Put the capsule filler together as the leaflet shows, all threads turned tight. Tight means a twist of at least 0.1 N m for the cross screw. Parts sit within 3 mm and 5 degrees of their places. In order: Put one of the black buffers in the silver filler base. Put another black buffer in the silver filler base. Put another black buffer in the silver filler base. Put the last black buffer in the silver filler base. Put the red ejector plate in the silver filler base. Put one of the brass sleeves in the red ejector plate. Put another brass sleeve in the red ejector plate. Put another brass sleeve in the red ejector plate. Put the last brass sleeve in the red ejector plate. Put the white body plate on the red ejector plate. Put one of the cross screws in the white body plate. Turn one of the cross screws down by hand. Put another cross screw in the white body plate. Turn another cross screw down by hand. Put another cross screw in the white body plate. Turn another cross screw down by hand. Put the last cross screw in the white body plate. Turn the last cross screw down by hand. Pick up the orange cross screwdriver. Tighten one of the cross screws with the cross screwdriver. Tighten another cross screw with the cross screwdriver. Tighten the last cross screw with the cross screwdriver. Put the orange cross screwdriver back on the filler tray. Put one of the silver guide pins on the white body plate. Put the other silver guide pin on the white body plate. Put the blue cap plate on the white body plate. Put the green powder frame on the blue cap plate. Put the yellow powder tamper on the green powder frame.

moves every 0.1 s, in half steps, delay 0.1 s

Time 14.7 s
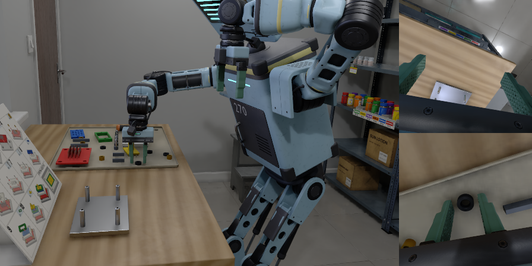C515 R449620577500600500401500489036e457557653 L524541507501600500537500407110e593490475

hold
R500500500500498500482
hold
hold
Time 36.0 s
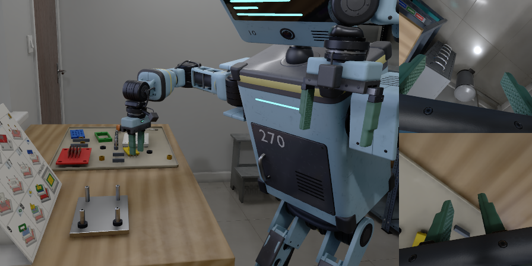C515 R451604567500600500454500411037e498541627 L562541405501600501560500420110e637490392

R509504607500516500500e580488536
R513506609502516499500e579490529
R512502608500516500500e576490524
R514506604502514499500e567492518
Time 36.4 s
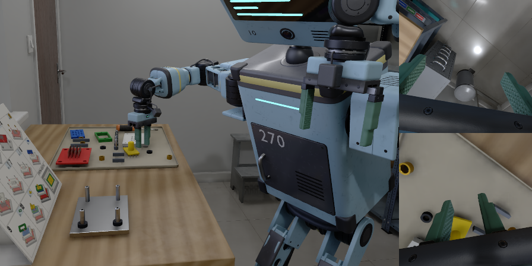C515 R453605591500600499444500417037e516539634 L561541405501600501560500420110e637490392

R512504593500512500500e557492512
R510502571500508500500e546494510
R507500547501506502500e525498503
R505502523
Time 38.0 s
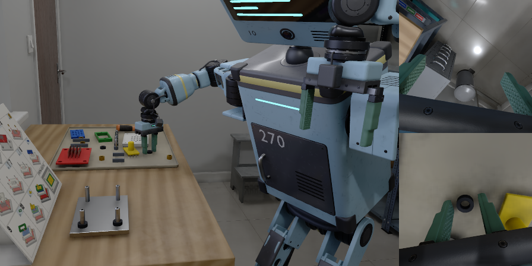C515 R455620612501600500432500427037e523539636 L561541405501600501560500420110e637490392

R500500500501500502481
hold
R500500500500500500500
hold
hold
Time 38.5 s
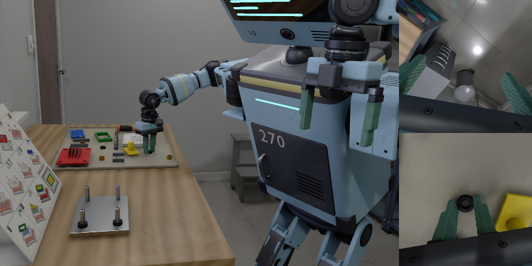C515 R455620612500600500432500427023e524539636 L561541405501600501560500420110e637490392

R500500500500500500492
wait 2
R499484498
R497466495
R494448478
R491438454e486498497
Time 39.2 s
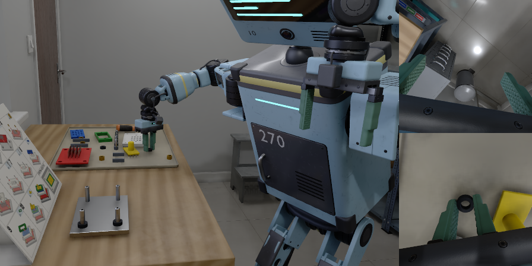C515 R455617611500600500432500427023e524538636 L561541405501600501560500420110e637490392

R484450428e465506493
R478470406e443508488
R475484398e431508483
R476490395e422510475
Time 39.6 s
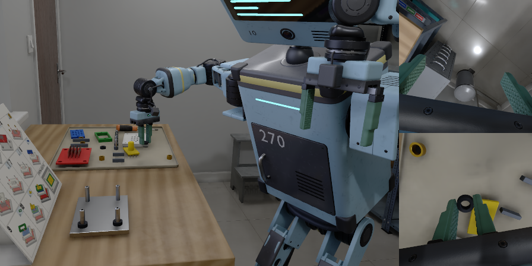C515 R451606594500600500432500427023e514539634 L562541405501600501560500420110e637490392

R476492395e421510471
R476492395
R476490395
R476490395
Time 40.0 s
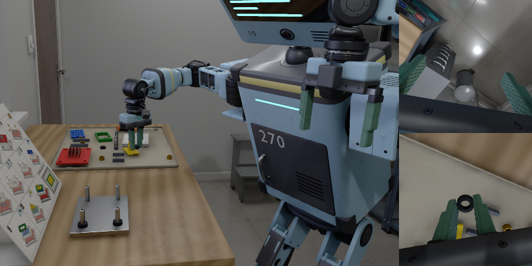C515 R446604574500600500431500427023e500541628 L561541405501600501560500420110e636490392

R475492398
R475492398
R476492395
R475490393e425506424
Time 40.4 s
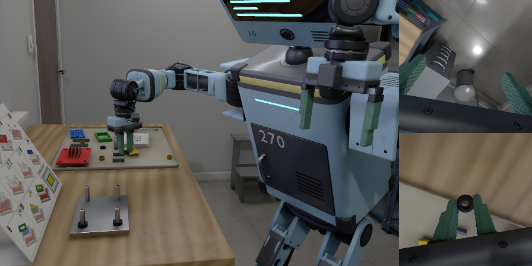C515 R440602549500600500431500427023e478544613 L561541405501600501560500420110e636490392

R476490395
R474490396
R477494397
R476490395
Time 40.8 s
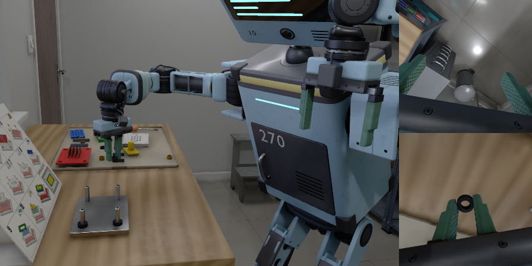C515 R436600529501600500431500427023e468545599 L561541405501600501560500420110e636490392

R476490395
R477490397
R477492401
R478492410
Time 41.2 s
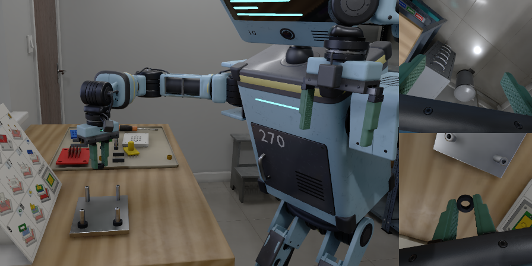C515 R430598504501600500431500427023e456546573 L561541405501600501560500420110e636490392

R485494432e487492433
R490496457
R495498480
hold
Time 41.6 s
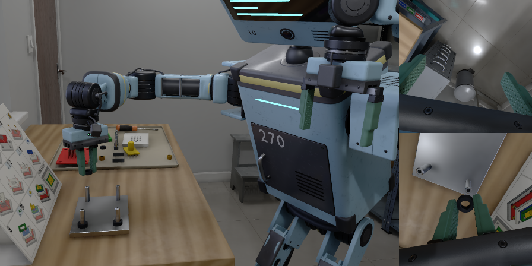C515 R427597491501600500431500427023e455545563 L561541405501600501560500420110e637490392

hold
hold
R498522501
R499542503
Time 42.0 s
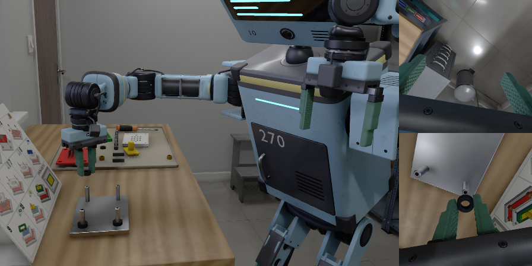C515 R427597491500600499431500427023e455546563 L561541405501600501560500420110e637490392

R499544503
R500530500
R500526500
R500530500
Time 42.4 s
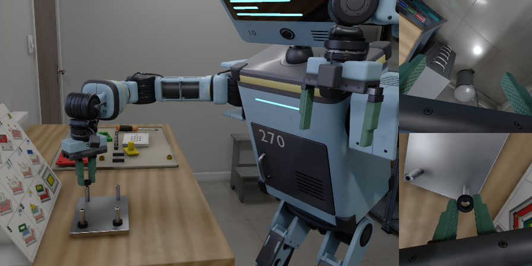C515 R427605491501600500431500427023e455548563 L561541405501600501560500420110e637490392

R500548500
R500558500
R500544500
R500522500500500500514
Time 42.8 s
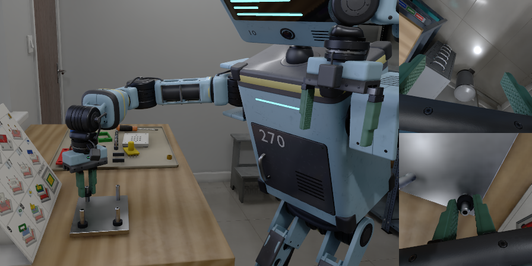C515 R427614491501600500431500427023e455552562 L561541405501600501560500420110e637490392

hold
hold
R500500500
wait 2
R500484500
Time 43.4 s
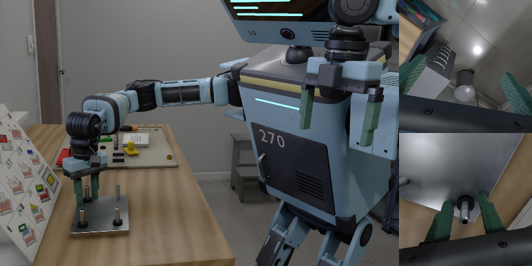C515 R427617491501600500431500427037e455554562 L561541405501600501560500420110e637490392

R500466504
R496444521
R493434542500502500500
R486450569500504500500
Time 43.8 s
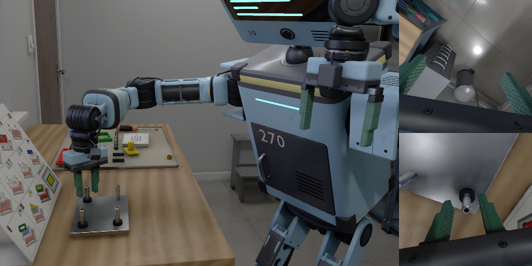C515 R426608494500600500431500427037e455549567 L561541405501600501560500420110e637490392

R484480594500506500500
R483496606500506500500
R482500609500506500500e527488582
R481502607502508499500
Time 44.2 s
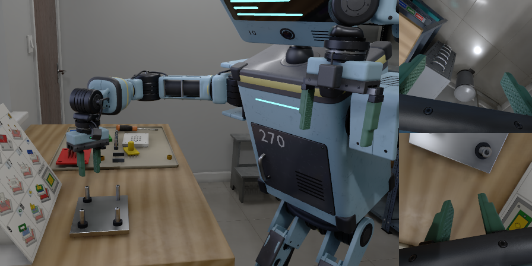C515 R423604511500600499429500430037e458548580 L561541405501600501560500420110e637490392

R481502607502508499500
R483504606500506500500
R483504606500506500500
R481502607500506500500
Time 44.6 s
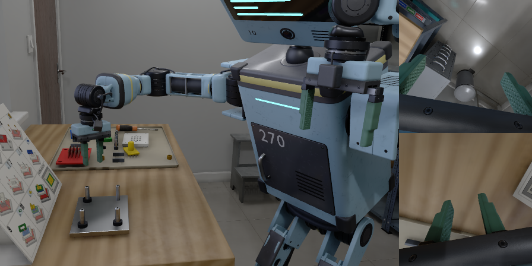C515 R419604537500600500425500434037e468546600 L561541405501600501560500420110e637490392

R481502607500506500500
R481502607500508500500
R481502607500508500500
R481502607502506499500
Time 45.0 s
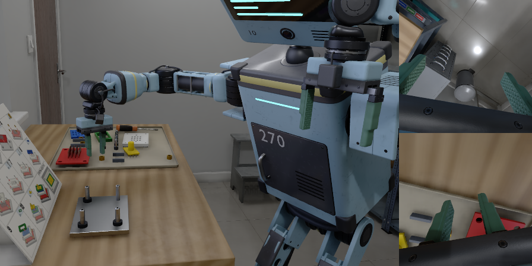C515 R415605561500600499421500438037e476545610 L561541405501600501560500420110e637490392

R481504607502506499500
R482502605500506500500
R483502606501506502500
R481502607501506502500
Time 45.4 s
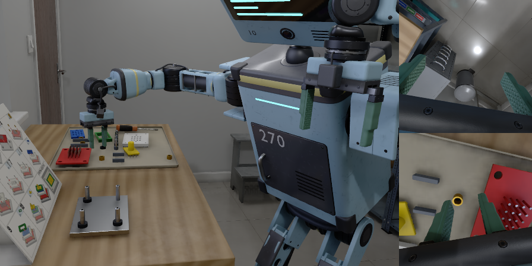C515 R412605581501600499419500441037e481544615 L561541405501600501560500420110e637490392

R481502607500508500500
R482502602500508500500
R483502592
R488502568503504501500
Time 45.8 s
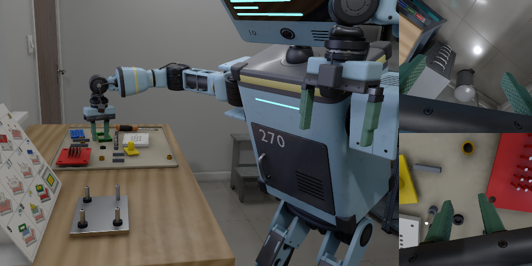C515 R408606604500600499416500446037e483543617 L561541405501600501560500420110e637490392

R492502545
R495500522500502500500
hold
hold
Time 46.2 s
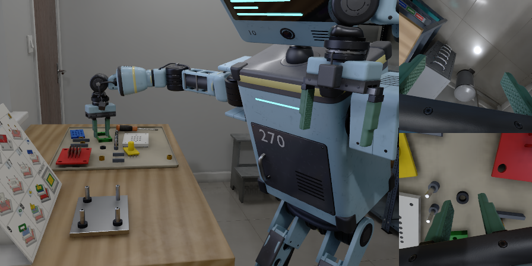C515 R406606615500600499415500447037e483543617 L561541405501600501560500420110e637490392

hold
R501532518500510500500
R501562532500518500500
R499564526
